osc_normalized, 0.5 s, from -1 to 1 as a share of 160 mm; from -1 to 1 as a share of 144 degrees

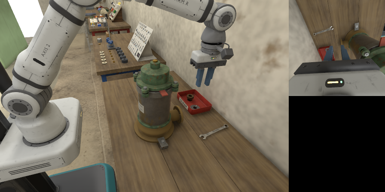R 671 -85 283, 0 1 -100, -100 5 0, 25. Base. Camera 328 -515 582, 21 79 -58, 96 -26 -2

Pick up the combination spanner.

[0.360, -0.127, -0.435, -0.002, -0.004, 0.402, 0.49, 0.000, 0.000, 0.000]
